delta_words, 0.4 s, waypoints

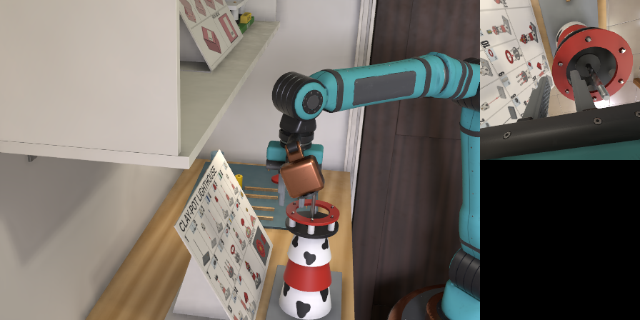R 124 529 1110, 0 100 0, 99 0 -16, 30. Camera 1557, 1 37 93, 100 -3 0

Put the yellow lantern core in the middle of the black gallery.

R right 23 up 6 away 150 tipaway 0
